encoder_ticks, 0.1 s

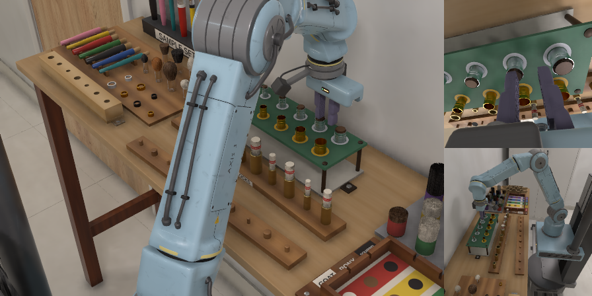R joints -20 26 1 92 -21 74 1, 541 185 109, 0 0 -100, 0 -100 0, 21. Torso joints 404. Base. Camera -193 -477 765, 48 64 -60, 78 -63 -5
1816,2338,2059,3090,1805,2889,2061,21,404,0,0,2048

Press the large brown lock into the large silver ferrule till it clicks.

1815,2341,2059,3091,1806,2887,2063,21,403,0,0,2048
